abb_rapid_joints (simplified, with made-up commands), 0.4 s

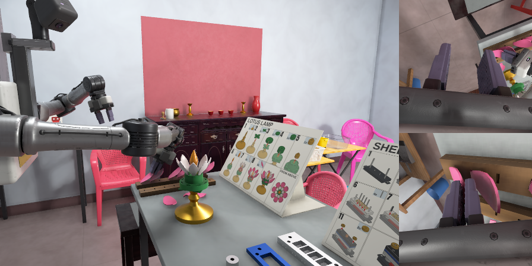R joints 83 0 -94 61 113 -98 151, 503 67 845, -51 -1 -86, 86 1 -51, 5. L joints 82 80 -55 140 101 -97 -55, 340 322 1034, 24 -11 -97, 87 -42 26, 38. Torso joints 224. Base. Camera 302 -934 1178, 37 91 -17, 93 -38 0
T_ROB_R: MoveAbsJ [83.3,-0.1,-94.4,61.5,112.8,-98.0,151.4], v10, fine, tool0;
T_ROB_R: g_MoveTo 4.5;
T_ROB_L: MoveAbsJ [82.5,79.7,-55.2,139.6,101.4,-96.5,-55.0], v10, fine, tool0;
T_ROB_L: g_MoveTo 38.0;
Set_torso [223.7];
Set_base [0.0,0.0,0.0];

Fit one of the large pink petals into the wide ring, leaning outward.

T_ROB_R: MoveAbsJ [83.4,-0.1,-94.3,61.4,112.8,-98.1,151.4], v10, fine, tool0;
T_ROB_R: g_MoveTo 0.0;
T_ROB_L: MoveAbsJ [82.3,78.4,-55.5,139.7,100.5,-96.6,-53.3], v20, fine, tool0;
T_ROB_L: g_MoveTo 58.0;
Set_base [0.0,-0.2,0.0];
